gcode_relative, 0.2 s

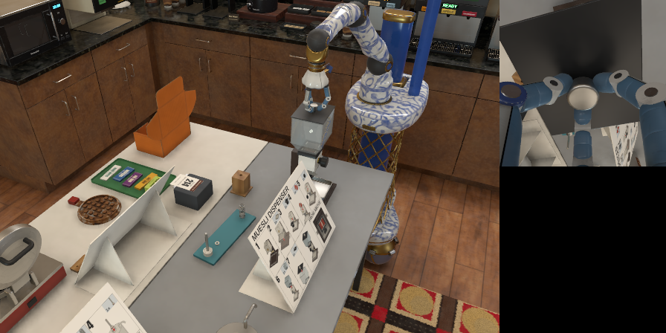R 587 -89 1154, -2 0 -100, 64 77 -1, 22, tips 0 -19 146, 17 10 146, -16 9 145. Base. Camera 1918 429 1924, -69 -41 -59, -50 87 -2

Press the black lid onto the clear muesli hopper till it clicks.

G91 G1 X-0.1 Y0.1 Z-4.3 A0.0 B0.0 C0.0 S7.7
